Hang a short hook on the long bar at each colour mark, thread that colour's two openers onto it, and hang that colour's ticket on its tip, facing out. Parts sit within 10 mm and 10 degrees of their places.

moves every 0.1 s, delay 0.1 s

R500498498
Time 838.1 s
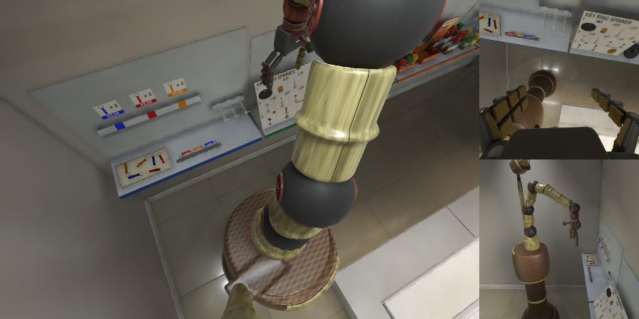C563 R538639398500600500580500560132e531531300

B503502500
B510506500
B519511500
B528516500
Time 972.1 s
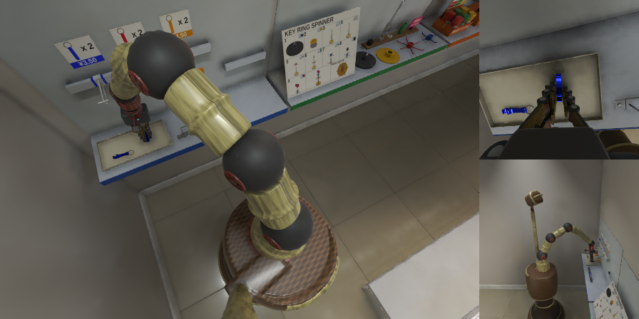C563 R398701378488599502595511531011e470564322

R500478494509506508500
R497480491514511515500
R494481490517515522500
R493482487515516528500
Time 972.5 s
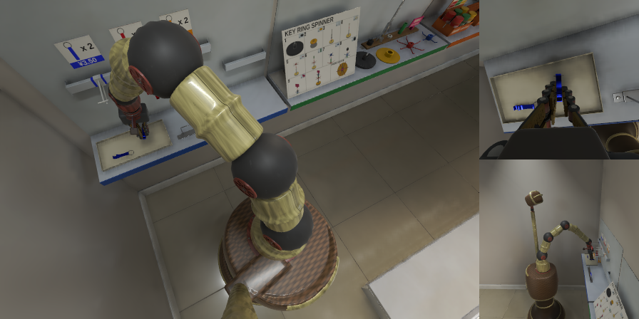C563 R397693376475595519595521522011e477555312

R491481485512515532500
R491479486509515534500
R490477485507516535500
R490473484506517535500
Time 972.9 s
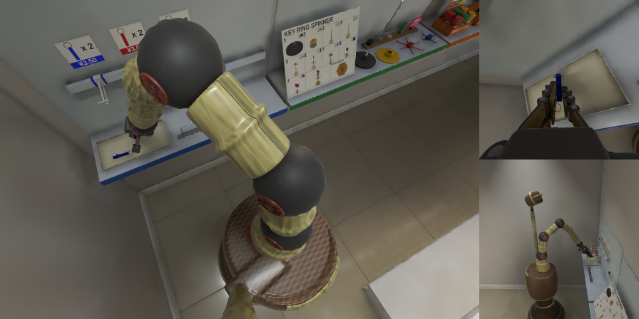C563 R392685370444571542581558509011e483552304

R491470483505518534500
R492467483503520534500
R493466484502522534500
R494465484500524535500
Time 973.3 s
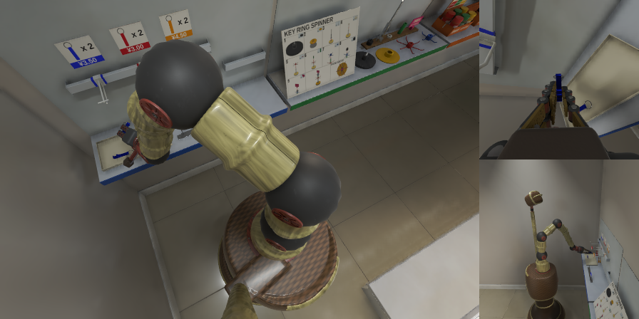C563 R388673363431538562545589495011e480555296

R495466484498524536500
R496468483496523536500
R496470483495521536500
R497475485494517532500
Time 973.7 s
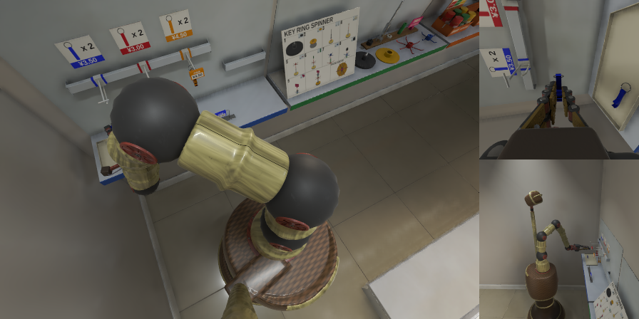C563 R386660357443510582495599485011e472561286

R498480488495513527500
R500485492496509519500
R501491495498506512500
R501495498499503506500
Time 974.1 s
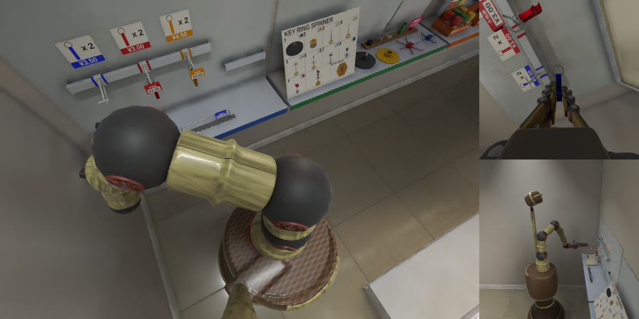C563 R386653353457498590460590482011e468564281

hold
R501498500
hold
R501497500
R500492501502500496500
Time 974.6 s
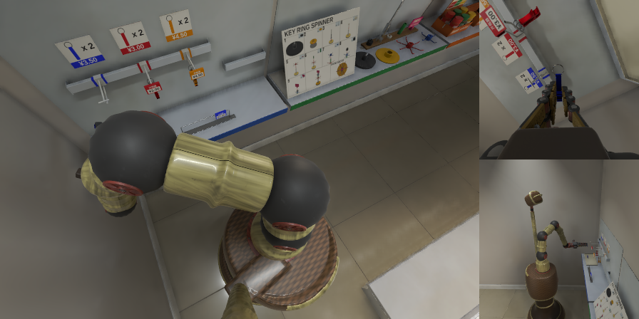C563 R385653352458497591457588483011e468564281

R498486503505500491500
R496478507507500485500
R493473511508500483500
R492474516505500488500
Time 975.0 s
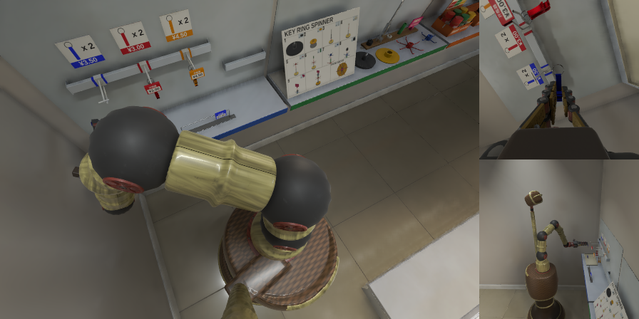C563 R384647354458497591470595489011e470560282

R492481518503500495500
R492490519501500499500
R492497518501500499500
R493502516503500494500
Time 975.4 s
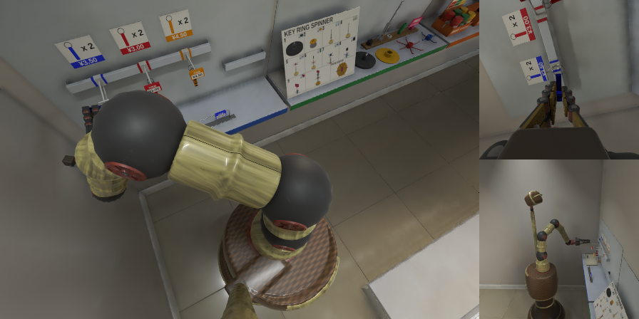C563 R379641363458497591479597493011e470559285

R494506513506500488500
R496510511509500480500
R497512511512501474500
R498514511515501468500
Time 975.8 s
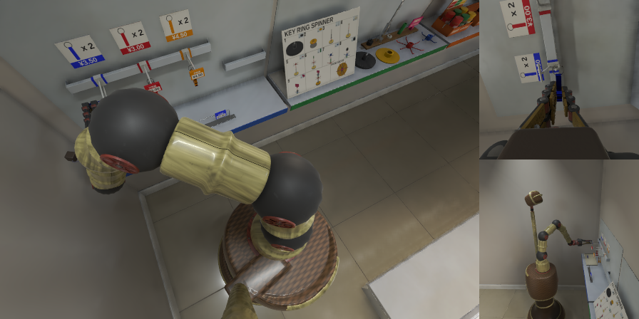C563 R377645367458497590499600503011e466562289

R500515511517501465500
R503514511518501464500
R506513512519501463500
R509512512519501462500
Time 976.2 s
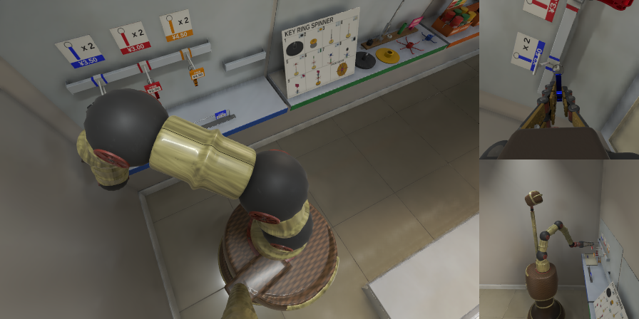C563 R377652372458496590546585525011e462566293

R510510513519501463500
R512508513519501463500
R513507512519501464500
R513506511517501468500
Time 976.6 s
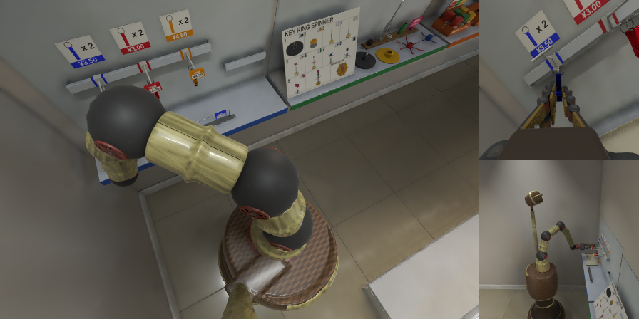C563 R380656377456495590581541542011e460568297

R511504509514501473500
R508502506510500481500
R506501504506500489500
R504501501503500495500
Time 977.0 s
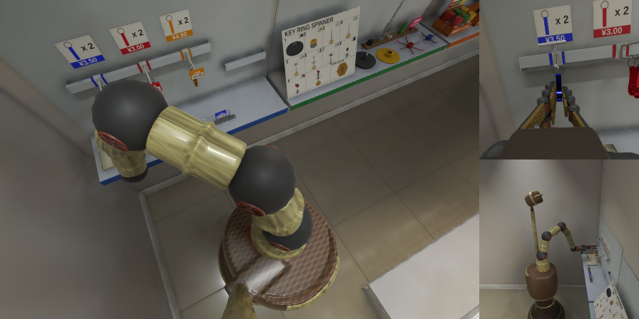C563 R384659380455494589589503546011e460569300

hold
hold
hold
hold
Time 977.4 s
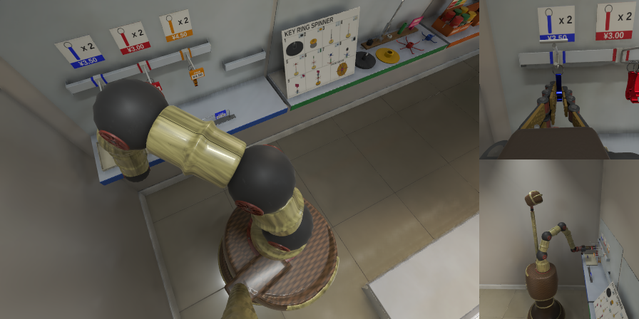C563 R384659381455494589589500545011e460570300

R501499500499500500511
hold
hold
hold
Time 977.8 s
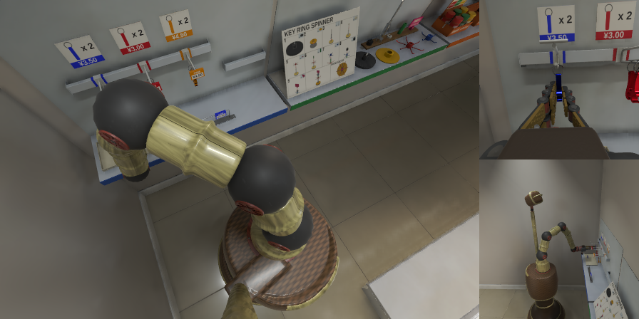C563 R384659381455494589589501545011e460569300

hold
hold
R502497499
R505497493
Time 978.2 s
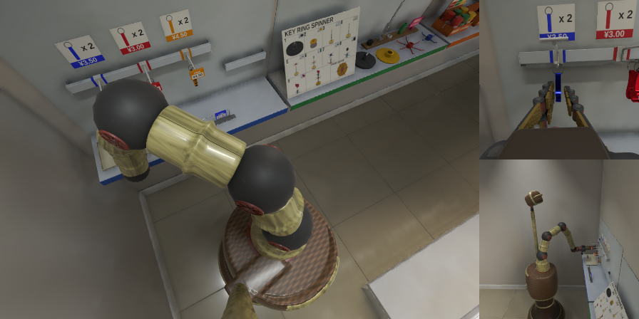C563 R384659381455494589589501545022e460569300

R508498486500500499500
R509500480500498497500
R507502480500495493500
R500509483500490485500
